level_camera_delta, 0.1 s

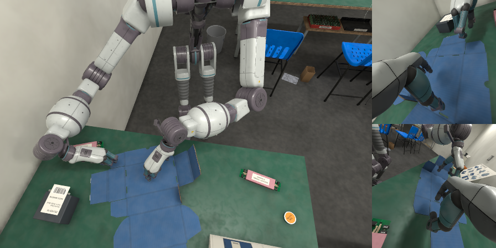R -392 867 300, 11 99 -1, 99 -11 -5, 26, tips 24 27 133, 24 92 139, 9 54 92. L -144 864 267, 1 100 0, 63 -1 78, 70, tips 22 4 153, 21 -119 155, 8 -55 93. Base. Camera 930, -2 86 50, 100 2 0

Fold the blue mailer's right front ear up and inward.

R501501500500500500499t500502502i501495496m500500498 L501501501500500500499t500500500i500500500m500501499 B500500500
